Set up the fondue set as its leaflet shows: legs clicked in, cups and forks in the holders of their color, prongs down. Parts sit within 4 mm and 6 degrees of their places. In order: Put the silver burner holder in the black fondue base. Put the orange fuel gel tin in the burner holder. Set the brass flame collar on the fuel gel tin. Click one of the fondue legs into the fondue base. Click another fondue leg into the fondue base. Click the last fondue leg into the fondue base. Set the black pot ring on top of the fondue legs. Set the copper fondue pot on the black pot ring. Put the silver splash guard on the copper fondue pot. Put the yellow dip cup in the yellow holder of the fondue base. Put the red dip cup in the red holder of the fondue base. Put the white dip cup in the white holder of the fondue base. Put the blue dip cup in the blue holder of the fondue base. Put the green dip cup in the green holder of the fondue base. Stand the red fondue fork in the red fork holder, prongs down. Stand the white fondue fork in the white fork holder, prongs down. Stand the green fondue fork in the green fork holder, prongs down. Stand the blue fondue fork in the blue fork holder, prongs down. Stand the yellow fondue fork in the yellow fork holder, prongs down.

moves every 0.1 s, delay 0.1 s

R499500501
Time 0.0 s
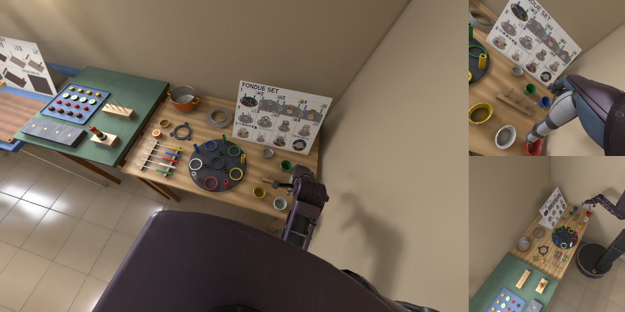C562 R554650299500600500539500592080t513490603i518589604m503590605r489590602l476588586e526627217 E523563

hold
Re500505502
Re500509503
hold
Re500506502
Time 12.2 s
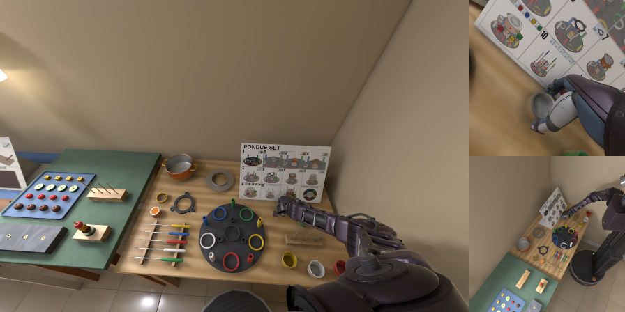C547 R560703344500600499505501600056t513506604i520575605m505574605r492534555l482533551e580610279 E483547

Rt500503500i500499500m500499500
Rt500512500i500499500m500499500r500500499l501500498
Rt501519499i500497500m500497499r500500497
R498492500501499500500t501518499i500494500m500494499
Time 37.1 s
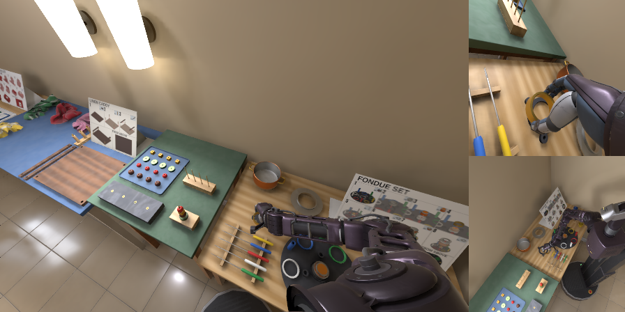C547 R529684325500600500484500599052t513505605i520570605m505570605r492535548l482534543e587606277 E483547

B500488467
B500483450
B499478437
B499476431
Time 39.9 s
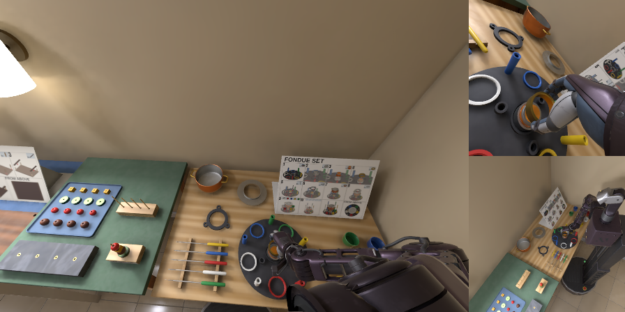C547 R542687297500600500480500598052t513505605i520570605m505570605r492535548l482534543e598600264 E483547

hold
R499500500
R499500500
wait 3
R499500501
hold
R499500501
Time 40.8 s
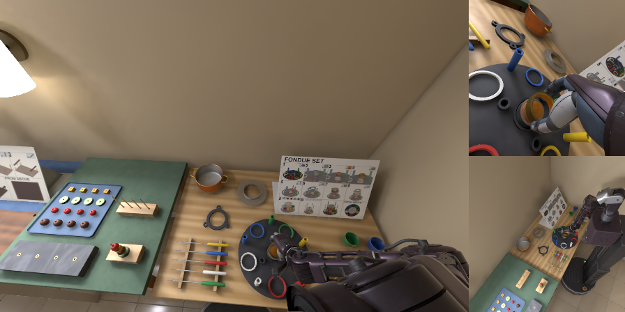C547 R543689296500600499480500598052t513505605i520570605m505570605r492535548l482534543e598601263 E483547

hold
hold
R499508501
R499515501
R498517501
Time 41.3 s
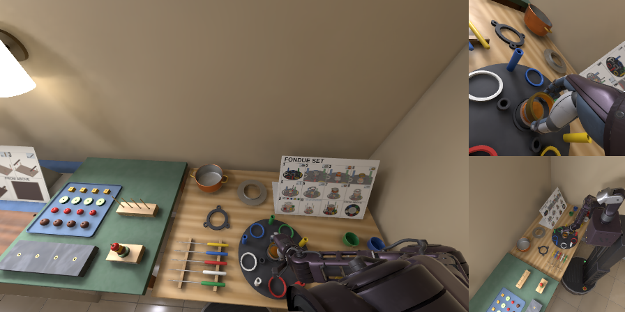C547 R543690296500600499480500598052t513505605i520570605m505570605r492535548l482534543e597602263 E483547

R499513500
R499507500
hold
R499500500
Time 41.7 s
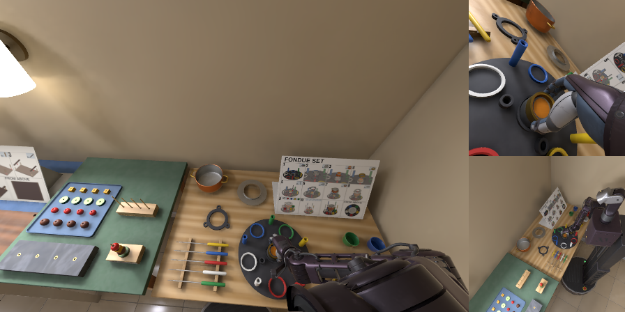C547 R543696296500600499480500598052t513505605i520570605m505570605r492535548l482534543e595605262 E483547

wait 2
Rt500508500i500496500m500496500
Rt501500500i500499500m500499500
Rt500498500i500502500m500502500
Rt500496500i500504500m500504500
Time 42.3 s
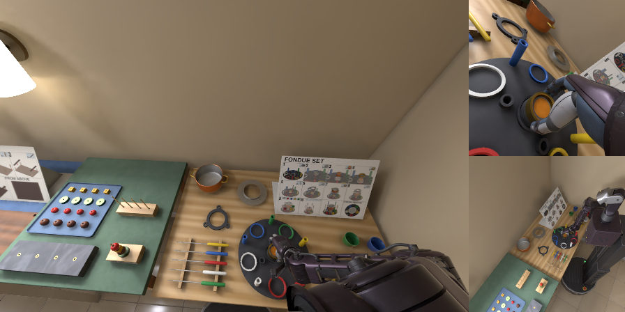C547 R543696296500600499480500598054t513504604i520570605m505570605r492535548l482534543e595605262 E483547

Rt500491500i500512500m500512500r500500502l500500501
Rr500499503l500500503
Rt500497500i500507500l500499502
Rm500502500r500499505l501499505
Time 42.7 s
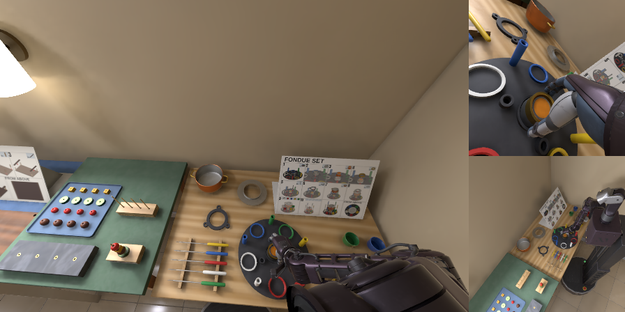C547 R543696296500600499480500598073t513495605i520581605m505581606r492534550l482534545e595605262 E483547

R499496500r500500504
R499488500
R499483500
R499484500r500500501l500500501
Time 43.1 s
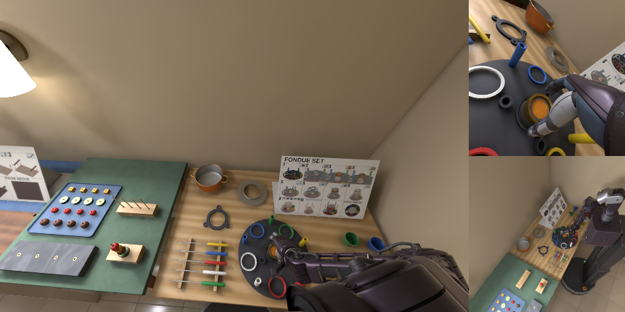C547 R543693296500600500480500598072t513497605i520582605m505582606r492534554l482533549e596604262 E483547

R499490500r500500501
hold
hold
hold
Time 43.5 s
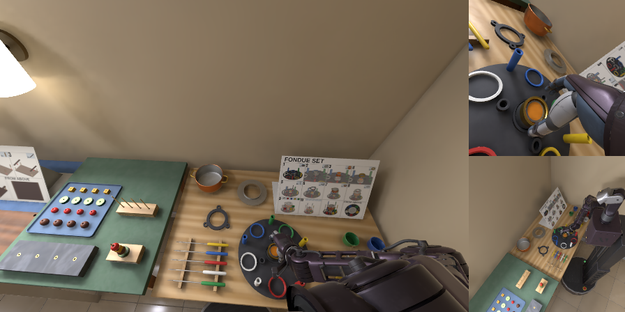C547 R543690296500600500480500598072t513497605i520582605m505582606r492534555l482533550e598601263 E483547

R499483500t500505500i500494500m500495500
R499466500t500511500i500488500m500489500
R499456500t500511500i500488500m500489500
R499459499t500510500i500488500m500488500e513473510
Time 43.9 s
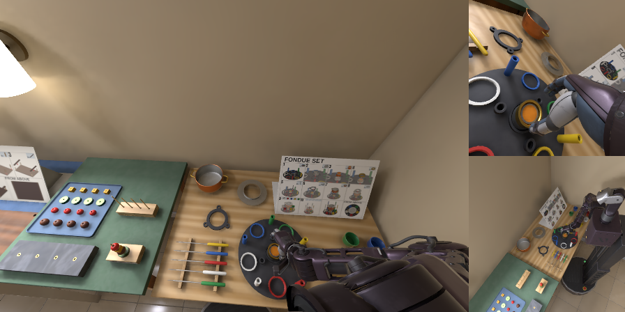C547 R543682296500600500480500598058t513504605i520574605m505575606r492534555l482533550e600598263 E483547

R499468500t500510500i500488500m500488500
R499477501t500510500i500495500m500492500
R499489500t500508500i500495500m500494500
R499495500t500503499i499496499m500497499
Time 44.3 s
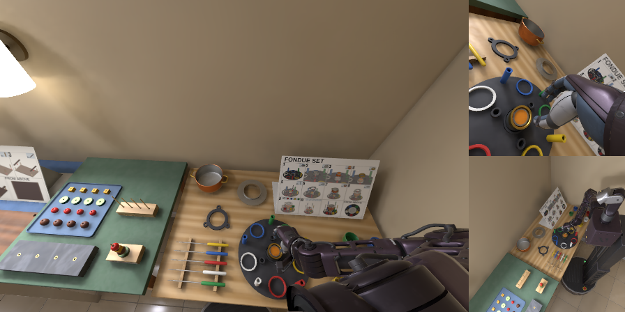C547 R543670296500600500480500598034t513515605i520563605m505562606r492534555l482533550e604590266 E483547

Rt501516496i499488498m500489497r500500498l500500498
Rt500505499i500497500m500496499r499500500l500500499
Rt501515497i499494499m500493498r500500498l500500498
Rt499493502i500505501m500505501r500500501l500500501
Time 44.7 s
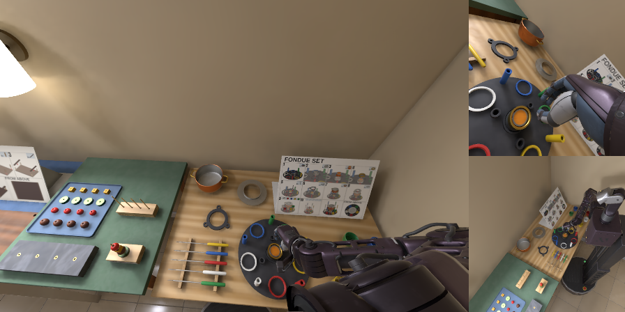C547 R543670296500600500480500598017t513526603i520555605m505555604r491534554l482533549e604589266 E483547

R499501503500499499500
R500502507501499498500i501505501
R501503512501499497500m500502501r500500501e498505498
R502503517501500495500e497508496
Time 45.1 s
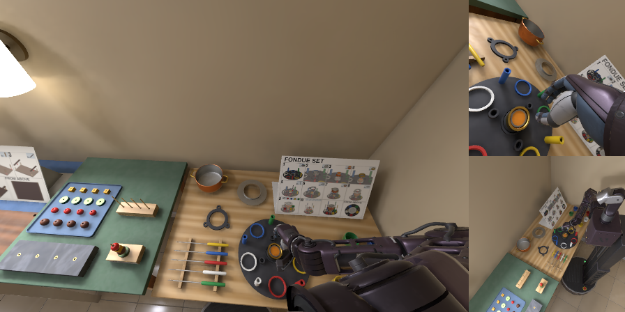C547 R543670298501600500479500598027t512520605i520559605m505559605r492534555l482533550e604589267 E483547

R504503521501500493500e496510495
R506504526501500492500e495512495
R509504529500500492500e495514493
R512504531498500492500e494515492
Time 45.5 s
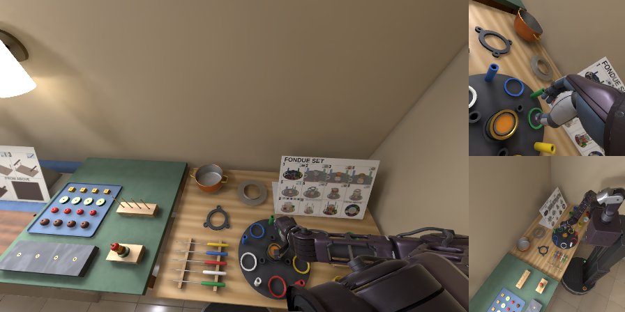C547 R546672307510600501479501598028t512519605i520559605m505560605r492534555l482533550e602593265 E483547

R517503531497501492500e493515490
R522502530496502493500e492516488
R527502528495503494500e492517485
R532501524493503496500e492517484
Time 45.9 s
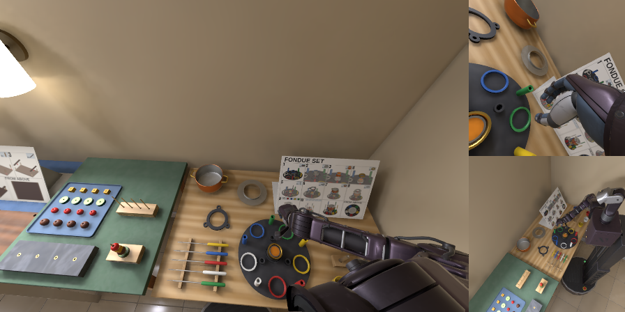C547 R552673317518598497481507598028t512519605i520559605m505560605r492534555l482533550e600599261 E483547

R538501520493503497500e492517481
R543501514492503500500e492516479
R548501507493503502500e491515477
R552501499494504505500e491513475
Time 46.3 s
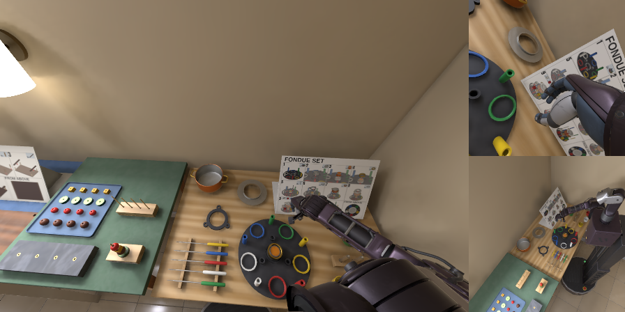C547 R567673324521597486485517597028t512519605i520559605m505560605r492534555l482533550e597605255 E483547

R555501492496504506500e491512473
R557500485497505507500e491511473
R558500478500505507500e491509472
R558499472502505507500e492507472
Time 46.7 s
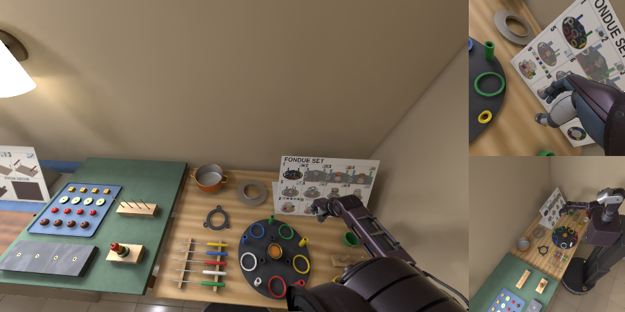C547 R590674321509597478489523597028t512519605i520559605m505560605r492534555l482533550e593610245 E483547

R557498467505505506500e492505472
R554497464506505505500e492504473
R551496461507506503500e492503475
R546495461508506501500e493502477
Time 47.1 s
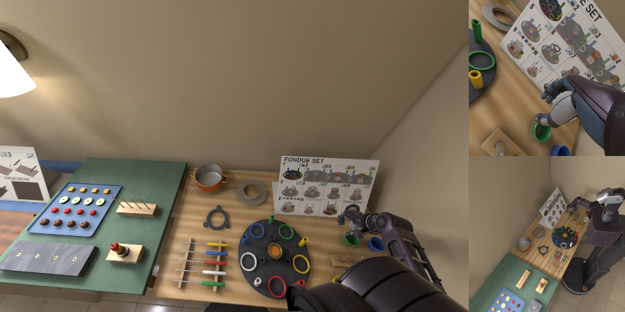C547 R611673308499599485494515599028t512519605i520559605m505560605r492534555l482533550e590612234 E483547

R541494462508506500500e493500479
R535494464507505499500e494499482
R529494468506505498500e495499485
R523495474505504498500e496499488
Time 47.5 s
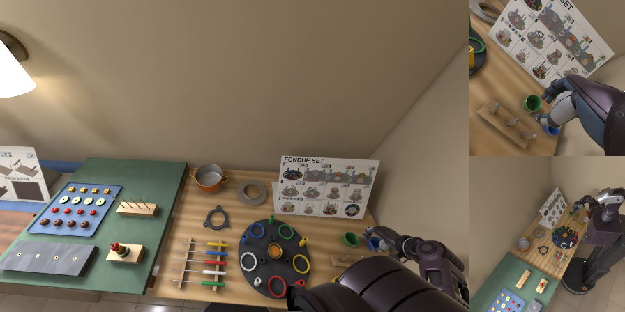C547 R627671294498600495502505600028t512519605i520559605m505560605r492534555l482533550e587612225 E483547

R516496481504503498500e498499492
R509497488e499500496
R504499495501501499500e500500498
Re501500501
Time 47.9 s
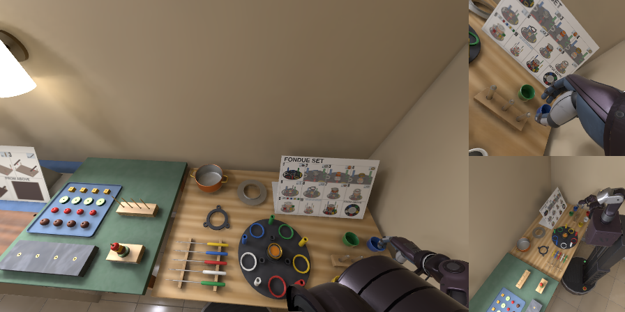C547 R633670287499600500505500600028t512519605i520559605m505560605r492534555l482533550e585612221 E483547

hold
R498499501
hold
R498503500
R498511500
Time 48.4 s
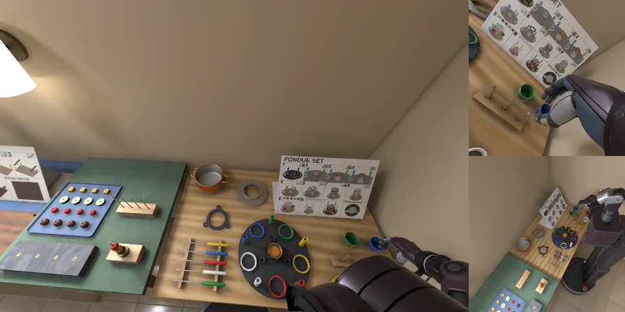C547 R633670287500600500506500600028t512519605i520559605m505560605r492534555l482533550e585612221 E483547

R498518501
R498518501
R498513501499500499500
R498506501
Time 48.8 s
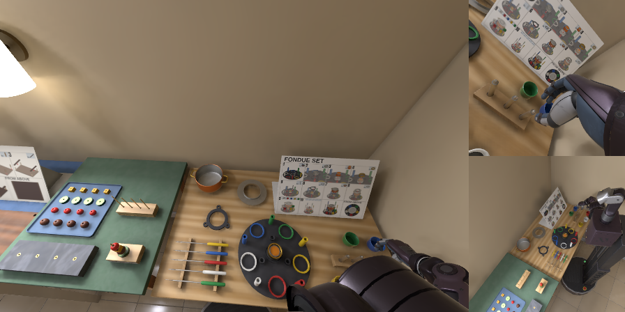C547 R633675286500600500506500600028t512519605i520559605m505560605r492534555l482533550e585614223 E483547

hold
R499499501500500500500
hold
R499500500
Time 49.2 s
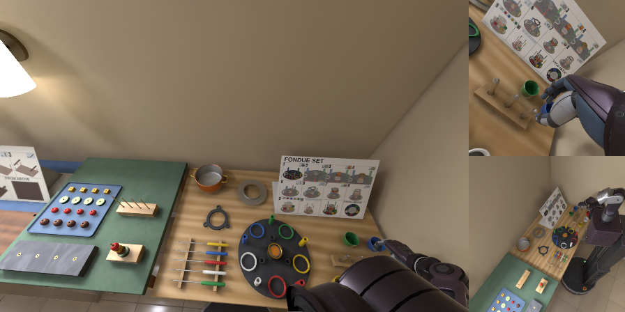C547 R633677287500600500506500600028t512519605i520559605m505560605r492534555l482533550e584614224 E483547

R499511501
R499524501
R499531501500500501500
R499529501
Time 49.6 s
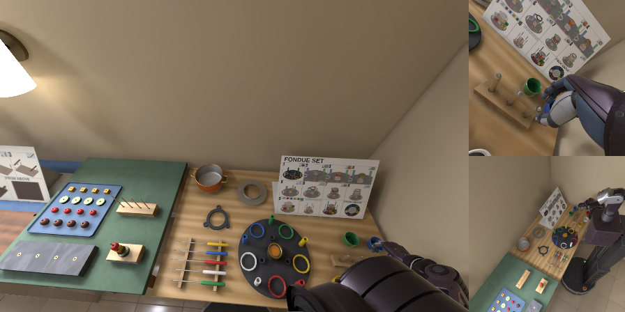C547 R633683287500600500506500600028t512519605i520559605m505560605r492534555l482533550e584615226 E483547

R499524500500500500500
R499519500
R499511500
hold
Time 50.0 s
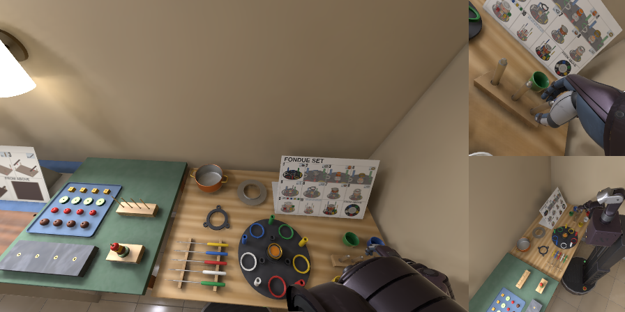C547 R633692286499600500506500600028t512519605i520559605m505560605r492534555l482533550e584617234 E483547

hold
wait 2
Rt500505500i500496500m500496500
Rt500507500i500495500m500495500
Ri500495500m500495500
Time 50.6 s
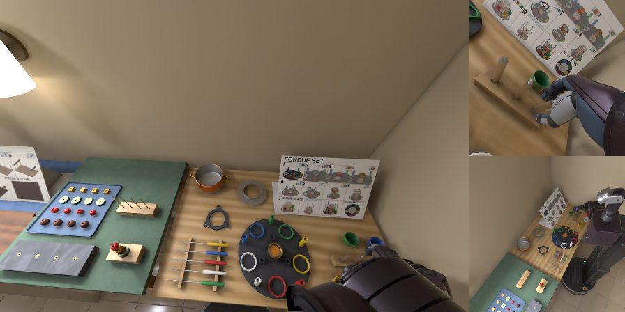C547 R633693286499600500506500600027t512519605i520559605m505559605r492534555l482533550e584617235 E483547

Rt500505500i500495500m500495500
Rt500505500i500495500m500495500
Rt500505500i500494500m500495500
Rt500505500i500494500m500495500
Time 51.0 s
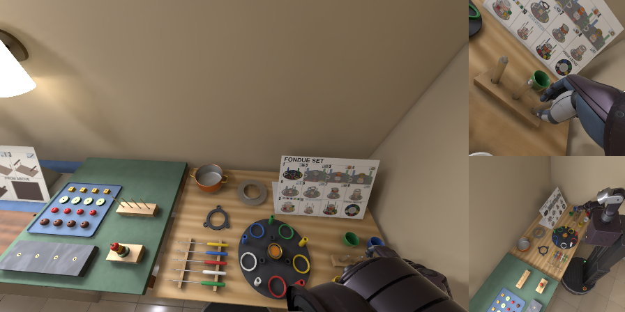C547 R633693286499600500506500600013t512527605i520552606m505552605r492534555l482533550e584617235 E483547

Rt500505500i500494500m500495500
Rt500501500i500494500m500494500
Rt501505498i499498499m500498499
Rt501510496i499497498m500498497r500500498l500500498
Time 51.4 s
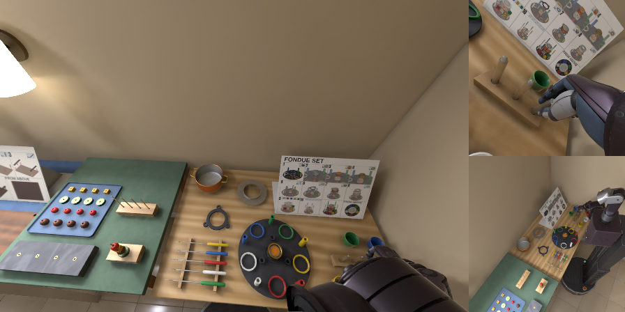C547 R633693286499600500506500600006t512529605i520547606m505548606r492534555l482533550e584617235 E483547

Ri499499498
Rt501511497i499495498m500495498r500500497l501500498
Rt501509498l501500498
hold
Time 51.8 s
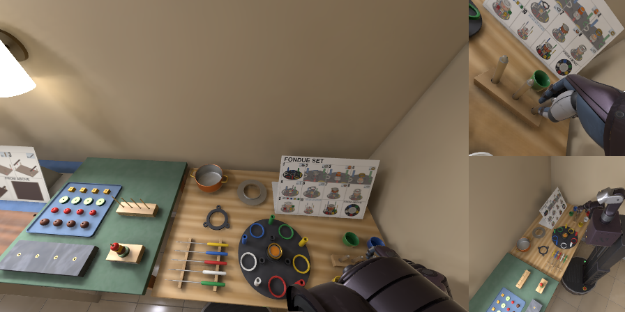C547 R633693286499600500506500600004t513531604i520548605m505549605r492534553l482533548e584617235 E483547

Rr500500498l500500498
R499496501
R499485501
R497472501r500501498l500501499
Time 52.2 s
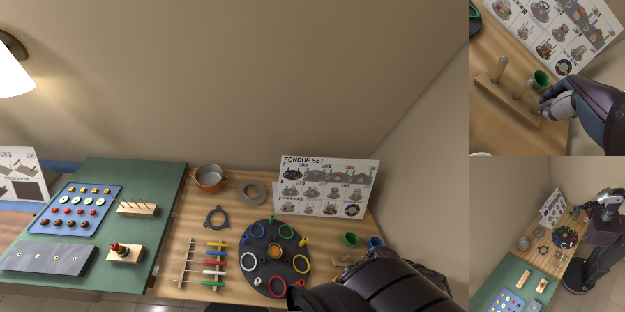C547 R633692286499600500506500600004t513531605i520547605m506548606r492534551l482533546e584617234 E483547

R495459502501498500500
R489453506501497500500
R479454514501496500500
R468461523500496500500
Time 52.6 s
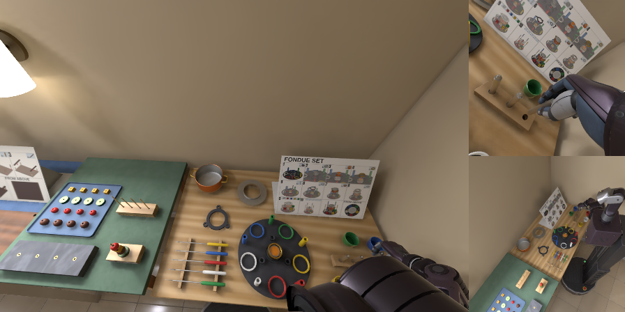C547 R633681287500600500504500600004t513531605i520547605m506548606r492534550l482534545e584614225 E483547

R458473529500496500500
R452484533500496500500
R449494534501496500500e485514509
R447499534501496500500e482517513
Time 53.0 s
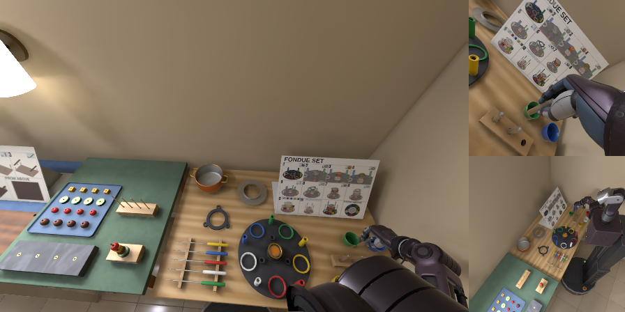C547 R620668296500600500499500600004t513531605i520547605m506548606r492534549l482534545e582615221 E483547

R446503529501496500500
R443505525501496500500
R442506519501496500500
R440507514500496501500
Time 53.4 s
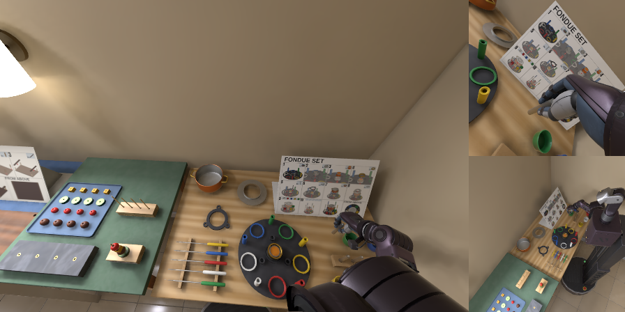C547 R600668308501600501494499600004t513531605i520547605m506548606r492534549l482534545e575621225 E483547

R439508509500496501500
R439510504500496500500e482507495
R440511499501496500500e493500490
R440513495501495500500e500497490
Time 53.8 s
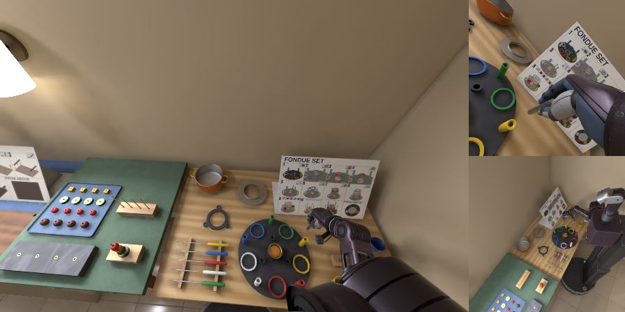C547 R575671313500600502489498599004t513531605i520547605m506548606r492534549l482534545e565626225 E483547

R441515494501496501500e500498494
R445518494500496500500e496501498
R454521496500497500500e494503501
R466523497501497500500e495503503
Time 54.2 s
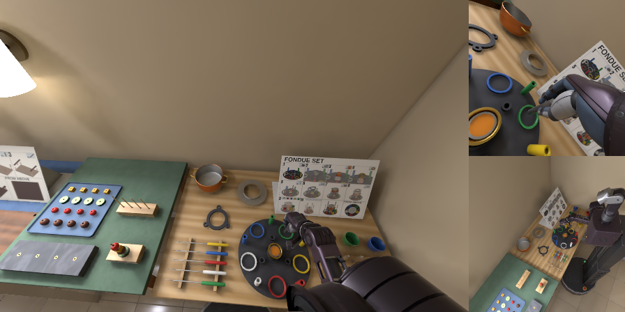C547 R553677312501600502483498599004t513531605i520547605m506548606r492534549l482534545e564626222 E483547

R480520498
R491515498500498501500
R496508499
R499503500
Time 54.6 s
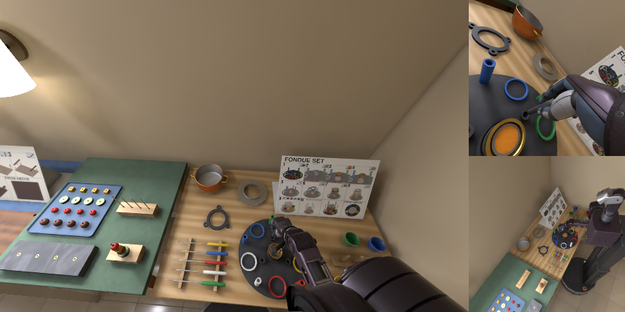C547 R544685311500600503480497598004t513531605i520547605m506548606r492534549l482534545e562627223 E483547

hold
hold
R499506500500500498500
R500513500499500497500e501501505
